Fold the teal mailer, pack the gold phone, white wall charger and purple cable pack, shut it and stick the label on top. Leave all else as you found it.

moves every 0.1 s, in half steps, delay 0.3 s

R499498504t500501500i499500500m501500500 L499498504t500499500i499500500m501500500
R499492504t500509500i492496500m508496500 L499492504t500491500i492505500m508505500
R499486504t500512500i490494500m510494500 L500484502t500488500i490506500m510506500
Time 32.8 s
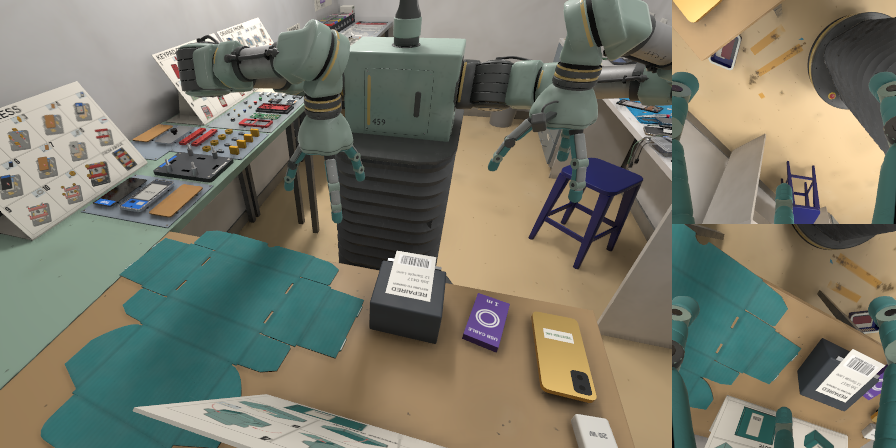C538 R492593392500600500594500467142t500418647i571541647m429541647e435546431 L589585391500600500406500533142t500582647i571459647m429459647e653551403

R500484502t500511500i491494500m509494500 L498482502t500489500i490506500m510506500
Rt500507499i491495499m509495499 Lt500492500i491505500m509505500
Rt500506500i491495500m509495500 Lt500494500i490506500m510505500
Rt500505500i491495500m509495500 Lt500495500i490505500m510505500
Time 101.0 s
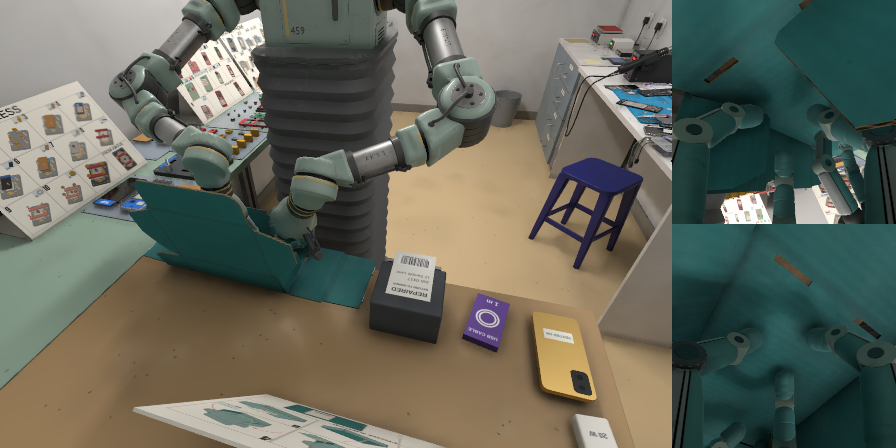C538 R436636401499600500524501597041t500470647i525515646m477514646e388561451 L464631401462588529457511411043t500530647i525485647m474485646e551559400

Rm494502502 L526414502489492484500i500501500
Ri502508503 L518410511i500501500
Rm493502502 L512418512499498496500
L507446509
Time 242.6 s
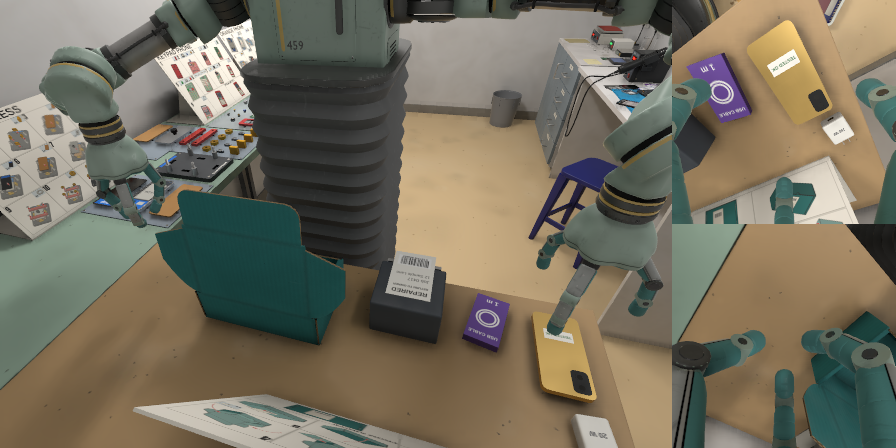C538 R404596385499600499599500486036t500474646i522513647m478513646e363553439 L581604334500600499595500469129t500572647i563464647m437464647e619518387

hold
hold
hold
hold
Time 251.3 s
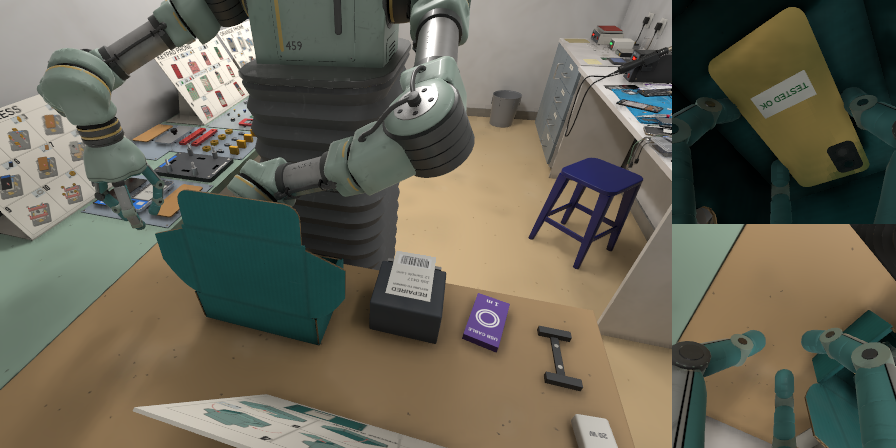C538 R404597384500600500599500486036t500474646i522513647m478513646e364553439 L465636371500600501469501405084t500559646i538474646m463474646e527548355

Lt500496501i504501501m494501501
Lt500501501i511497501m487496501
Lt500504501i516495501m483494501
Lt500505500i518494501m481493501
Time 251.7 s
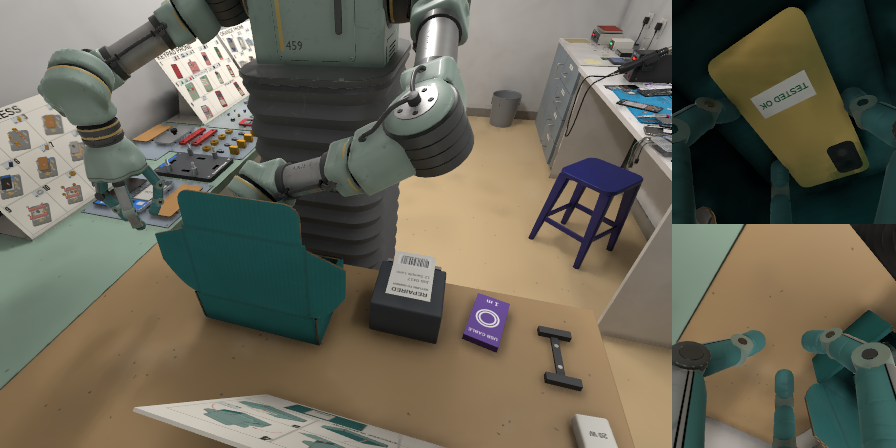C538 R404597384500600500599500486036t500474646i522513647m478513646e364553439 L465636371500600501470501405084t500559646i538474646m464474646e527548355

Lt500504499i520494500m481494500
Lt500502499i519493499m483495498
Li520493499m487496498
Li519493499m494498499
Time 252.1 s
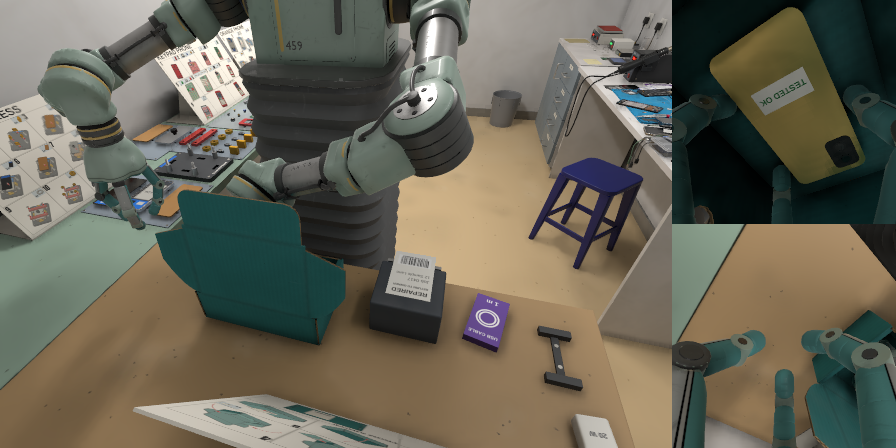C538 R404597384500600500599500486036t500474646i522513647m478513646e364553439 L465636371500600501470501405098t500563647i544472647m453470647e527548355

Li516494499m503501501
L510506504m506502501
L508494503t500498501i502499500m505501502
L508474501500500500500t500490501i486506503m514506502
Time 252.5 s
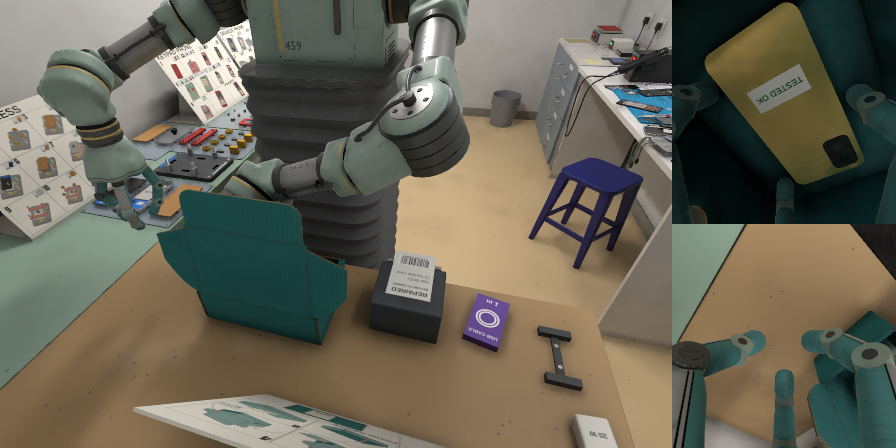C538 R404597384500600500599500486036t500474646i522513647m478513646e364553439 L464637371501600500470500405121t500564646i561466646m438466645e526548355

L506438501t500479500i469515502m526514501
L502406500t500470497i456524497m538522495
L502396502t500510500i503497499m493496499
L501408504t500516501i514492499m483490500
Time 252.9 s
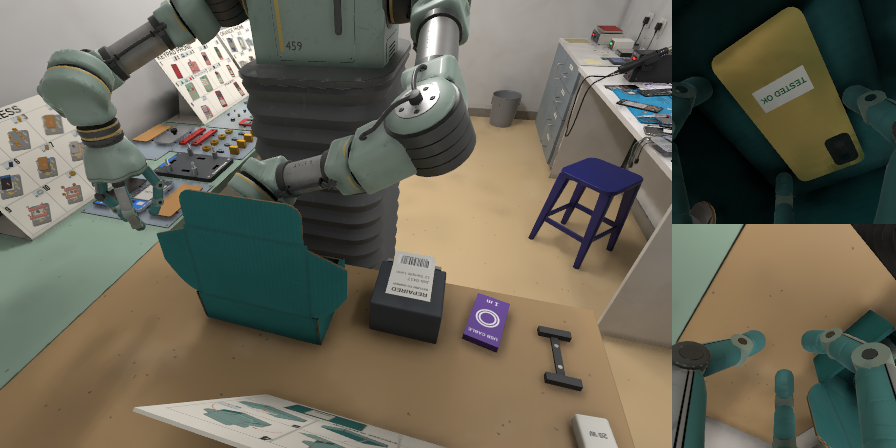C538 R404597383500600500599500486036t500474646i522513647m478513646e364553439 L465634371500600500469500405108t500558647i558467647m448470647e527547354

L504442503t500520500i521488499m477487500
L504474503m490494499
hold
hold
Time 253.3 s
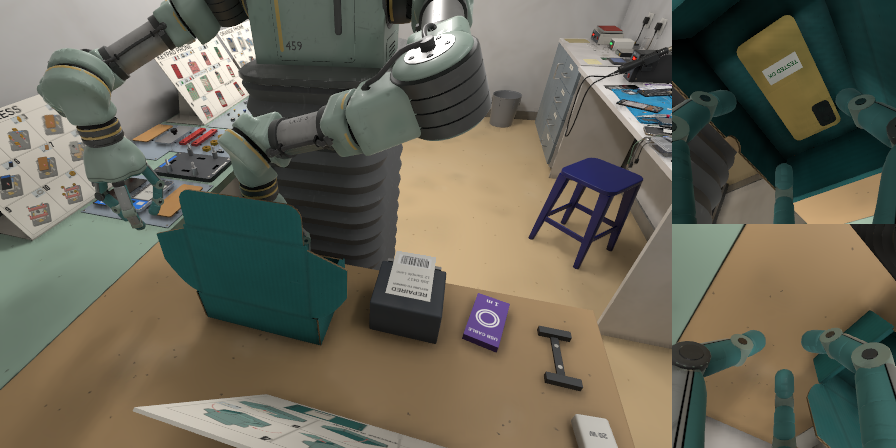C538 R404597384500600500599500486036t500474646i522513647m478513646e364553439 L465616371499600500469500405097t500558647i548472648m452472647e528533351

Lt500501500i501499500
hold
hold
L504498501
hold
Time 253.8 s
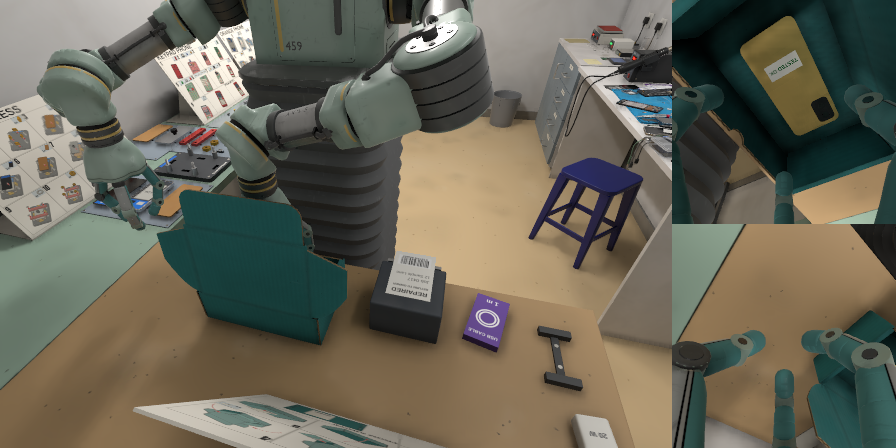C538 R404597384500600500599500486036t500474646i522513647m478513646e364553439 L465615371500600500469500405110t500563647i554469646m445469647e528531350

hold
L504498503
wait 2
L519470505500486500500t500491500i492505500m507504500
L541446511502470498500t500487500i489506500m510506500
L576448521505450497500i489506500m510506500
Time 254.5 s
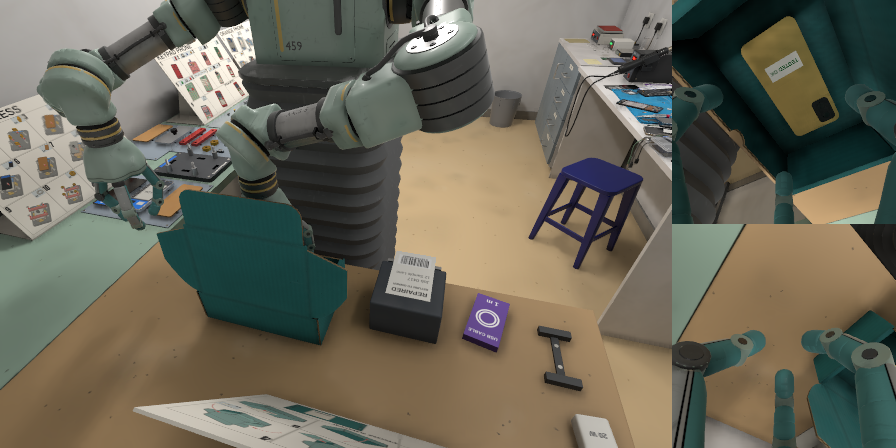C538 R404597384500600500599500486036t500474646i522513647m478513646e364553439 L466615371500600500469500405111t500563647i555468646m445469647e528531350

L608470531507434495500t500494500i495503500m509505500
L628488536507426493500t500497500i496503500m504502500e600488495
L632496537507424493500t500496500i496502500m504502500e609496500
L632500535508422491500t500501500i493504500m507504500
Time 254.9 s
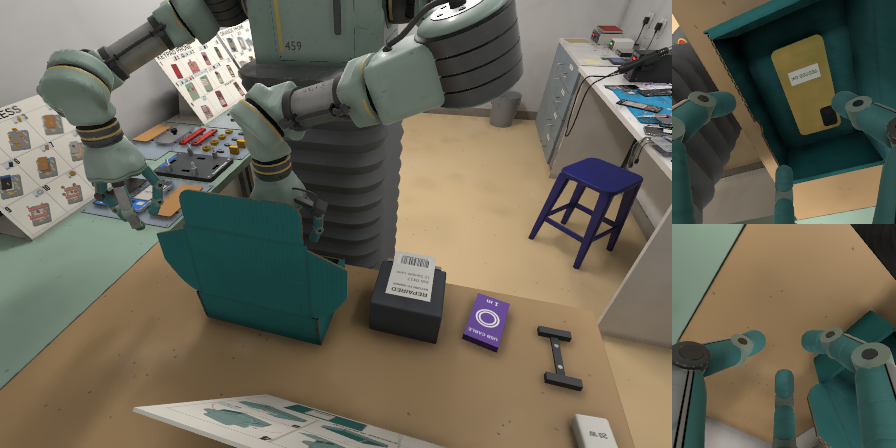C538 R404597384500600500599500486036t500474646i522513647m478513646e364553439 L475608374501600502492502400087t500551647i544474646m455474647e534524349

L633498529506420491500t500490498i481511496m519511496
L631498506504418489500t500495500i496503500m504503500
L627498479502416490500t500499501i505497501m494497501
L615498444497416491500t500503501
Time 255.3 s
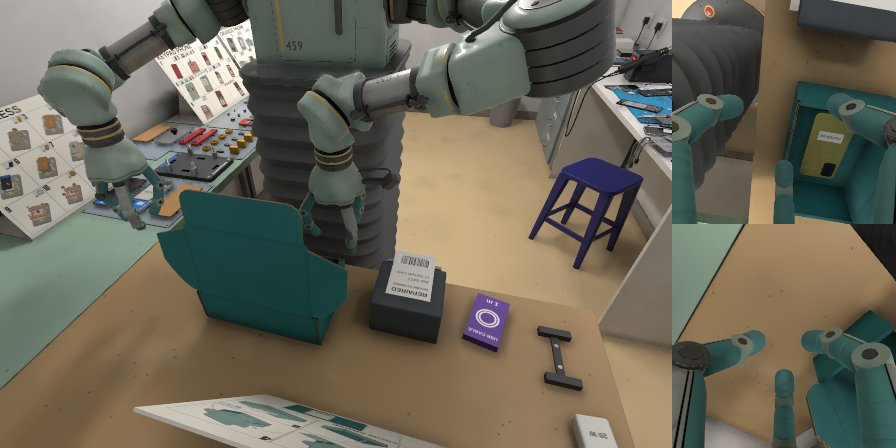C538 R404597384500600500599500486036t500474646i522513647m478513646e364553439 L500607381503600507542506410075t500549647i538478646m462478647e554522349

L601498420493418491500
L589498404493422493500
L584498397491424494500
L583498396491424494500
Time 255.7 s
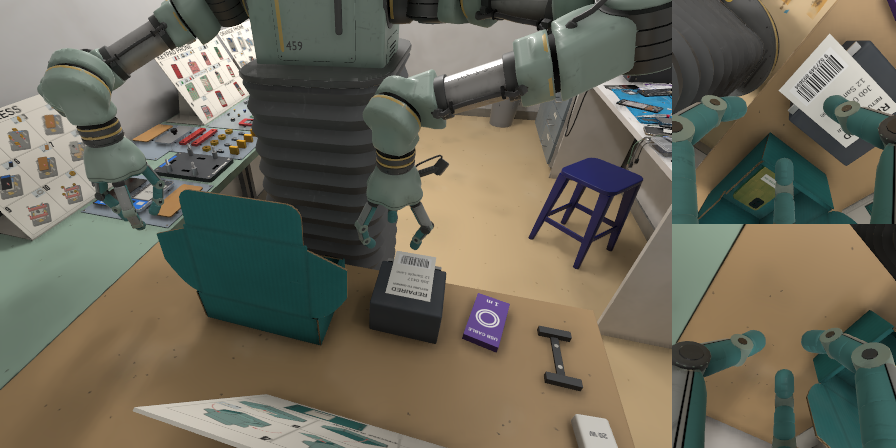C538 R404597384500600500599500486036t500474646i522513647m478513646e364553439 L523607375503600509584502446073t500545647i538478647m461478647e581519356

L583498396491424494500
L584498397490426496500
L584496397490426498500
L583496396490424498500
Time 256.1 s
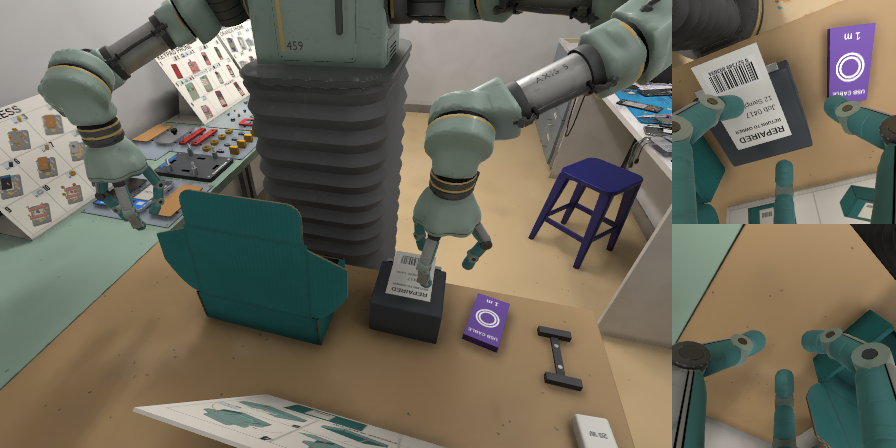C538 R404597383500600500599500486036t500474646i522513647m478513646e364553439 L540607355503600506600497494075t500546647i539477647m460477647e598516365

L583496396490424498500
L583498396492424501500
L582498398492426501500
L582498398492426501500
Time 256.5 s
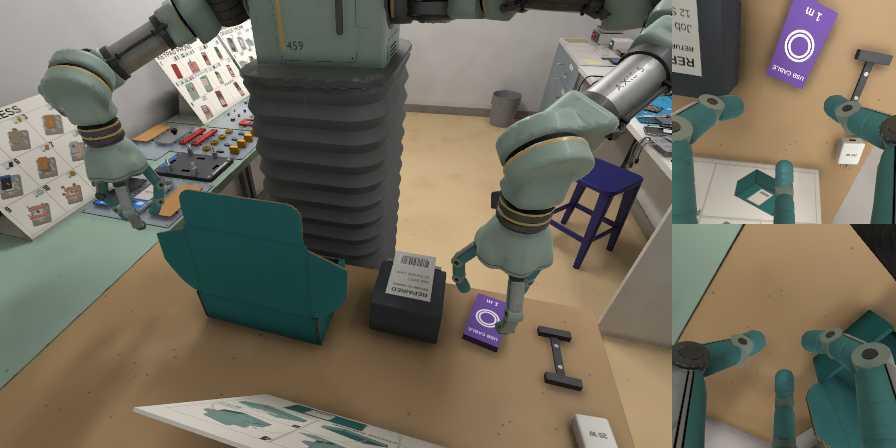C538 R404597384499600500599500486036t500474646i522513647m478513646e364553439 L556607334502600502590497544075t500546647i539477647m460477647e605516371

L580504400492426501500
L572526411491428503500
L559550425491436503500e451538465
L536570455494454501500
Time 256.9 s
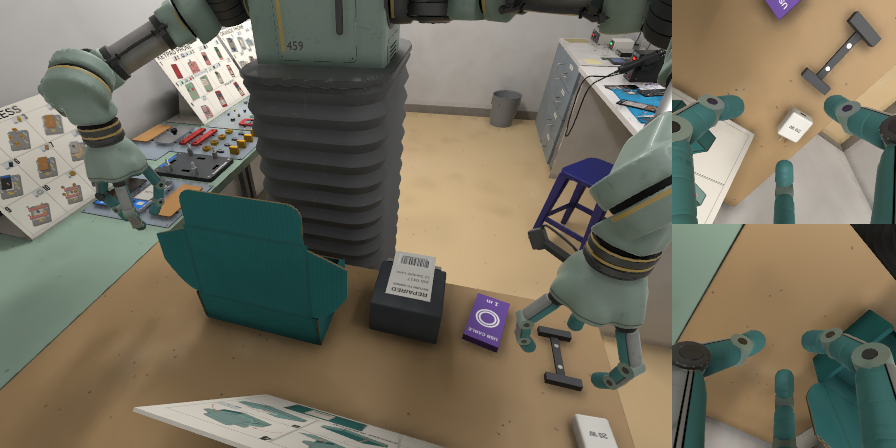C538 R404597383499600500599500486036t500474646i522513647m478513646e364553439 L572607314502600499558500582075t500546647i539477647m460477647e604517370

L515574482496472499500
L502554500
hold
hold
